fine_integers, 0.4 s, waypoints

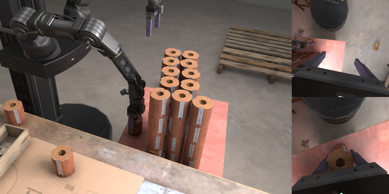R 506 -63 49, 0 0 -100, 0 100 0, 74. L 449 279 423, 0 0 -100, 0 100 0, 110. Camera 938 -1107 1101, -27 74 -61, 93 37 4
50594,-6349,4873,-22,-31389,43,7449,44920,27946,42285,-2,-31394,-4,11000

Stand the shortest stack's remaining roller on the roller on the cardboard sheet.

50260,-8981,16469,-22,-31383,35,6468,44912,27935,42302,-2,-31405,-14,11000
